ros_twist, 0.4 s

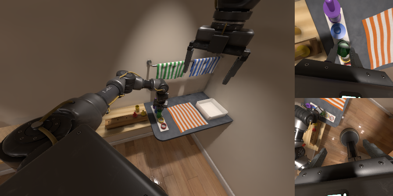R 454 56 618, 0 0 -100, 0 -100 0, 110. L 637 272 120, 23 10 -97, 37 -93 0, 36. Base. Head 35 44. Camera 118 47 779, 60 41 -69, 57 -82 0

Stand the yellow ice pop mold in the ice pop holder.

right_twist: {linear: {x: 0.000, y: 0.000, z: 0.000}, angular: {x: 0.00, y: 0.00, z: 0.00}}
right_gripper: {position: 0.110}
left_twist: {linear: {x: -0.008, y: 0.017, z: 0.125}, angular: {x: 0.00, y: -0.01, z: 0.04}}
left_gripper: {position: 0.042}
cmd_vel: {linear: {x: 0.000, y: 0.000}, angular: {z: 0.000}}
head: {pan: 0.00, tilt: 0.00}
